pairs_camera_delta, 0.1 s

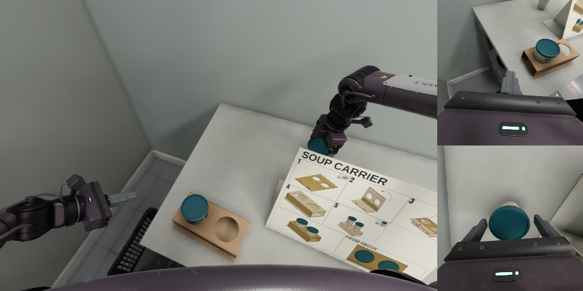R 366 9 724, 0 59 81, 1 81 -59, 104. L -251 146 563, 63 -1 78, 60 64 -47, 0. Base. Camera 1509, 0 -59 -80

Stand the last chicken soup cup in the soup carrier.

R: position x=+1 y=+0 z=+0 rotation rx=+0.3 ry=+9.5 rz=-9.1 | L: position x=+0 y=+0 z=-1 rotation rx=+0.1 ry=+0.1 rz=+0.0 grip=+4 | base forward=+0 left=+0 turn_left=+0.0
